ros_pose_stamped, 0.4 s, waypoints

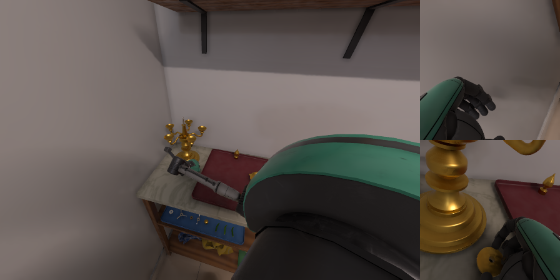R 529 -378 10, 35 -3 -94, -8 -100 1, 21, tips 16 22 106, 17 72 107, 7 44 64, -10 41 57, -22 41 52. L 268 230 -13, -3 4 -100, -100 5 4, 39, tips 15 -20 124, 21 -74 125, 4 -74 126, -12 -75 122, -28 -76 109. Base. Head -46 34. Camera 71 -64 604, 57 -59 -57, -72 -70 1
right_pose: {position: {x: 0.5292, y: -0.3778, z: 0.0096}, orientation: {x: 0.984, y: -0.036, z: 0.176, w: 0.011}}
right_gripper: {position: 0.0213}
right_thumb: {thumb_x: 0.0162, thumb_y: 0.0215, thumb_z: 0.1064}
right_index: {index_x: 0.0172, index_y: 0.0719, index_z: 0.1074}
right_middle: {middle_x: 0.0065, middle_y: 0.0438, middle_z: 0.0636}
right_ring: {ring_x: -0.0097, ring_y: 0.0412, ring_z: 0.0571}
right_little: {little_x: -0.0218, little_y: 0.0412, little_z: 0.0515}
left_pose: {position: {x: 0.2681, y: 0.2301, z: -0.0134}, orientation: {x: -0.690, y: 0.723, z: 0.027, w: 0.003}}
left_gripper: {position: 0.0390}
left_thumb: {thumb_x: 0.0147, thumb_y: -0.0196, thumb_z: 0.1243}
left_index: {index_x: 0.0210, index_y: -0.0736, index_z: 0.1254}
left_middle: {middle_x: 0.0041, middle_y: -0.0736, middle_z: 0.1255}
left_ring: {ring_x: -0.0124, ring_y: -0.0746, ring_z: 0.1217}
left_little: {little_x: -0.0276, little_y: -0.0765, little_z: 0.1092}
base: {forward: 0.0000, left: 0.0000, turn_left: 0.000}
head: {pan: -0.798, tilt: 0.595}

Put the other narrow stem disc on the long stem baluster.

right_pose: {position: {x: 0.4975, y: -0.3623, z: 0.0693}, orientation: {x: 0.984, y: -0.032, z: 0.174, w: 0.008}}
right_gripper: {position: 0.0066}
right_thumb: {thumb_x: 0.0182, thumb_y: 0.0375, thumb_z: 0.1014}
right_index: {index_x: 0.0189, index_y: 0.0570, index_z: 0.1008}
right_middle: {middle_x: 0.0065, middle_y: 0.0448, middle_z: 0.0626}
right_ring: {ring_x: -0.0107, ring_y: 0.0422, ring_z: 0.0560}
right_little: {little_x: -0.0217, little_y: 0.0422, little_z: 0.0505}
left_pose: {position: {x: 0.2677, y: 0.2302, z: -0.0132}, orientation: {x: -0.690, y: 0.723, z: 0.027, w: 0.003}}
left_thumb: {thumb_x: 0.0148, thumb_y: -0.0193, thumb_z: 0.1245}
left_index: {index_x: 0.0209, index_y: -0.0738, index_z: 0.1255}
left_middle: {middle_x: 0.0041, middle_y: -0.0737, middle_z: 0.1252}
left_ring: {ring_x: -0.0125, ring_y: -0.0750, ring_z: 0.1217}
left_little: {little_x: -0.0275, little_y: -0.0766, little_z: 0.1091}
base: {forward: 0.0001, left: 0.0000, turn_left: 0.000}
